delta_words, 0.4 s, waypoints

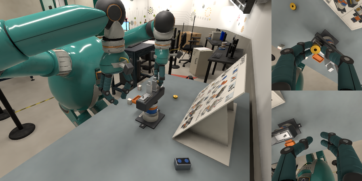R -60 233 367, 0 100 -1, -79 0 -61, 19, tips 0 -19 145, 12 17 147, -12 18 147. L 101 262 539, 1 100 4, 0 4 -100, 20, tips 0 18 144, 12 -19 147, -12 -18 146. Base. Camera 433, -1 50 87, 100 2 0

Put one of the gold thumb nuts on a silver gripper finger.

R right 3 up 4 away 1 tipaway 0 close 1t500501500i500499500m500499500 L right 1 up 5 away 2 tipaway 0 open 3t500501500i500500500m500500500
